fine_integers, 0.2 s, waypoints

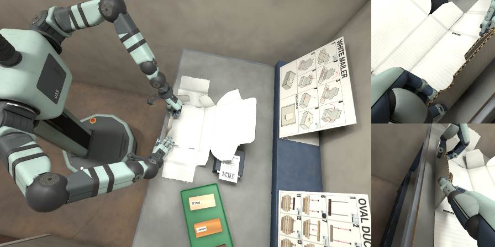R 509 -196 853, -22 7 -97, 56 83 -7, 26, tips 47 87 63, 19 122 80, 4 129 85, -15 120 84. L 566 1 854, -15 -18 -97, -96 28 9, 0, tips 13 -33 103, 16 -43 102, 2 -43 104, -10 -41 101. Base. Camera 600 -412 1744, 3 38 -92, 100 4 5
50865,-19638,85295,-8607,-27793,4,2571,4675,8719,6274,1865,12159,8012,404,12941,8496,-1487,12009,8414,56599,143,85364,17570,-23269,789,0,1326,-3305,10294,1639,-4331,10202,243,-4319,10389,-959,-4146,10120,0,0,0

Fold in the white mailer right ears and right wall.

48387,-23504,86510,-8561,-27806,36,2612,4677,8728,6283,2468,12250,7916,355,12899,8514,-1554,12306,8039,56498,1,85044,17584,-23239,716,0,1690,-5866,8905,1654,-3559,9814,369,-3589,10012,-923,-3856,9987,7,-2,-7
